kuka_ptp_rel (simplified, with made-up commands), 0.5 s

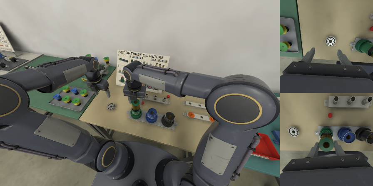R joints -47 39 10 83 -18 76 58, 345 125 162, 0 0 -100, 10 -100 0, 51. L joints -3 0 -16 106 -21 70 -6, 353 351 151, 0 0 -100, 0 -100 0, 77. Torso joints 462. Base. Camera 46 21 621, 62 16 -77, 25 -97 0

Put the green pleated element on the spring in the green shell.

R: PTP_REL {A1 0.64, A2 2.24, A3 -0.84, A4 4.27, A5 -0.92, A6 -6.51, A7 0.78}
R: GRIP(44.6)
